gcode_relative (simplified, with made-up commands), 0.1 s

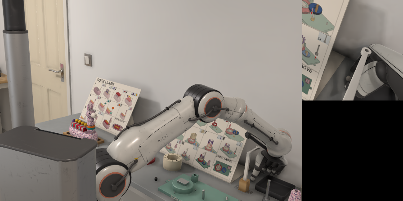R 738 -369 850, 8 32 -94, 96 -27 -1, 19, tips 21 38 177, 22 95 178, 9 61 104, -14 57 93, -30 55 84. Base. Camera -608 -402 1552, 89 36 -29, 39 -92 3

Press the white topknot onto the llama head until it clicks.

G91 G1 X0.0 Y0.0 Z0.0 A0.0 B0.0 C0.0 S16.7
M100 (thumb) 0.1 3.5 -0.2
M100 (index) 0.3 -2.4 0.1
